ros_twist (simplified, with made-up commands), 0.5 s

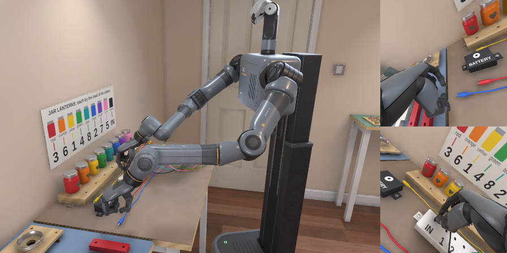R 685 24 69, 5 7 -100, 98 -19 4, 0, tips 25 42 121, 25 61 122, 6 44 75, -13 40 66. L 701 352 61, 0 0 -100, -100 -2 0, 8, tips 17 -29 108, 25 -63 109, 6 -44 75, -13 -40 67. Base. Camera 597 1139 617, -17 -93 -31, -98 17 1

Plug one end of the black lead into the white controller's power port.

right_twist: {linear: {x: -0.002, y: -0.004, z: -0.015}, angular: {x: 0.00, y: 0.00, z: 0.00}}
right_gripper: {position: 0.000}
right_thumb: {thumb_x: -0.002, thumb_y: 0.000, thumb_z: 0.000}
right_index: {index_x: 0.000, index_y: 0.000, index_z: 0.000}
right_middle: {middle_x: 0.000, middle_y: 0.000, middle_z: 0.000}
right_ring: {ring_x: 0.000, ring_y: 0.000, ring_z: 0.000}
left_twist: {linear: {x: 0.000, y: 0.000, z: 0.000}, angular: {x: 0.00, y: 0.00, z: 0.00}}
left_gripper: {position: 0.008}
left_thumb: {thumb_x: 0.000, thumb_y: 0.000, thumb_z: 0.000}
left_index: {index_x: 0.000, index_y: 0.000, index_z: 0.000}
left_middle: {middle_x: 0.000, middle_y: 0.000, middle_z: 0.000}
left_ring: {ring_x: 0.000, ring_y: 0.000, ring_z: 0.000}
cmd_vel: {linear: {x: 0.000, y: 0.000}, angular: {z: 0.000}}
